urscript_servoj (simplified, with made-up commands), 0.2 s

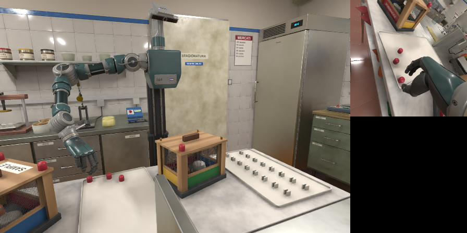R joints 1 82 -38 90 125 -31 -74, 395 -410 56, 0 0 -100, 71 71 0, 32, tips 15 23 124, 24 70 126, 7 70 126, -10 40 66, -21 39 60. Torso joints 890. Base. Camera 1166 -285 406, -93 31 -19, 32 95 -2
servoj([0.0140, 1.4260, -0.6682, 1.5771, 2.1824, -0.5336, -1.2871])
rq_move(170)
set_thumb([0.015, 0.023, 0.124])
set_index([0.024, 0.070, 0.126])
set_middle([0.007, 0.070, 0.126])
set_ring([-0.010, 0.040, 0.066])
set_little([-0.021, 0.039, 0.060])
set_torso([0.890])
set_base([0.000, 0.000, 0.0000])

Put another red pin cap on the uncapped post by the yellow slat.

servoj([0.0155, 1.4213, -0.6715, 1.5760, 2.1728, -0.5315, -1.2838])
set_thumb([0.015, 0.024, 0.124])
set_index([0.024, 0.069, 0.126])
set_base([0.000, 0.000, -0.0001])
